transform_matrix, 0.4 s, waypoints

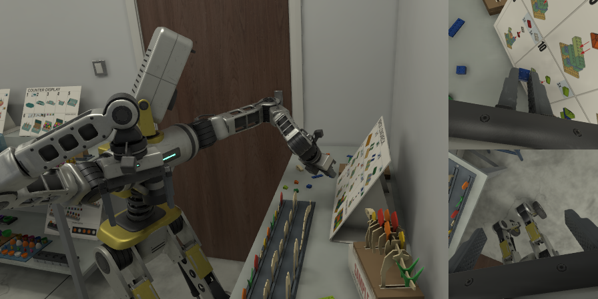R 340 -260 297, 0 0 -100, -41 -91 0, 110. L 412 466 102, 18 67 -72, 97 -26 1, 14. Base. Camera 916 -630 651, -63 70 -34, 76 64 -10
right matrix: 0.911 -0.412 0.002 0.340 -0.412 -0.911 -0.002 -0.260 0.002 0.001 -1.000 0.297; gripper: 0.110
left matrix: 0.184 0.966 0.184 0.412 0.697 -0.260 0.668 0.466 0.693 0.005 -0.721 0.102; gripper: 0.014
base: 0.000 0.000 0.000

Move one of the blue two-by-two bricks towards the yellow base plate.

right matrix: 0.911 -0.412 0.002 0.340 -0.412 -0.911 -0.003 -0.260 0.003 0.002 -1.000 0.297
left matrix: 0.082 0.993 0.085 0.352 0.718 -0.118 0.686 0.542 0.692 0.005 -0.722 0.066; gripper: 0.000
